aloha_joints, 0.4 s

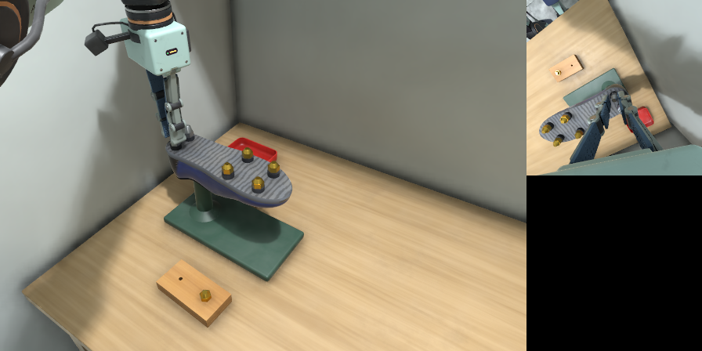R joints -16 55 39 52 -31 81 -133, 578 346 216, 0 0 -100, 2 100 0, 19. Torso joints 357. Base. Camera 322 -182 580, 51 57 -64, 74 -67 -1
[-0.278, 0.953, 0.680, 0.912, -0.548, 1.422, -2.316, 0.14, 0.357, 0.000, 0.000, 0.000]

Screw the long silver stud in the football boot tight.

[-0.261, 0.964, 0.728, 0.914, -0.587, 1.430, -2.618, 0.07, 0.357, 0.000, 0.000, 0.000]
